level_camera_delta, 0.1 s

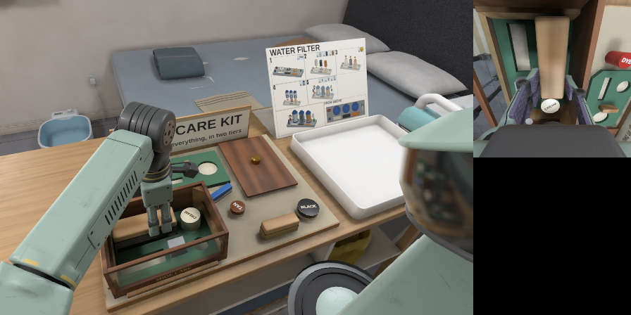R -137 523 398, -6 100 5, -40 -7 91, 43. Base. Camera 1458, 4 65 76, 100 -6 0

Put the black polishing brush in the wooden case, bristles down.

R500503500500500501492 B500500500
